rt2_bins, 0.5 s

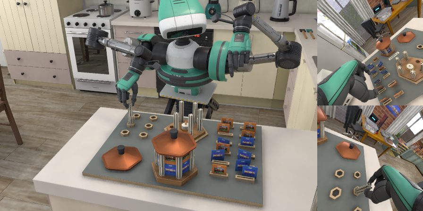R 512 -64 119, 0 0 -100, 93 -35 0, 6, tips 15 31 124, 16 59 125, 6 44 73, -10 40 65, -21 39 59. L 401 331 289, -1 2 -100, -99 -12 1, 29, tips 15 -16 124, 15 -77 126, 6 -43 74, -10 -40 66, -22 -39 60. Base. Camera 1479 558 718, -79 -40 -47, -43 90 -3

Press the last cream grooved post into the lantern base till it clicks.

0 122 164 151 128 128 128 255 129 134 125 129 123 125 128 128 124 128 128 124 129 128 125 128 128 128 128 128 128 177 128 128 128 128 128 128 128 128 128 128 128 128 128 128 128 128 128 128
